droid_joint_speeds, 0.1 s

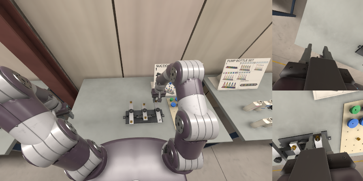R joints -1 22 30 95 0 33 0, 443 -185 121, -1 0 -100, 0 -100 0, 29. L joints 44 15 11 119 0 35 -26, 298 414 189, -1 0 -100, 30 -96 0, 40. Torso joints 763. Base. Camera 19 -3 783, 63 -3 -78, -5 -100 0

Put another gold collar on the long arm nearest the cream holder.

[0.00, 0.01, 0.00, -0.01, 0.00, 0.01, 0.00, 0.68, -0.01, 0.01, 0.00, -0.01, 0.00, 0.00, 0.01, 0.57, 0.000, 0.000, 0.000, 0.00]
